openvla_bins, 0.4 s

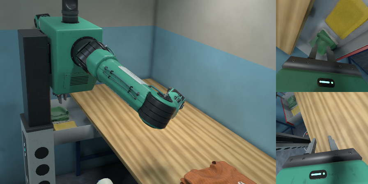R 87 133 1539, -35 49 80, 94 18 30, 42. L -494 53 2064, -7 75 66, -57 51 -64, 32. Base. Camera 1696, 6 -93 -37

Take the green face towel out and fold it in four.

128 128 128 128 128 128 98 110 142 145 104 104 112 92 128 128 128
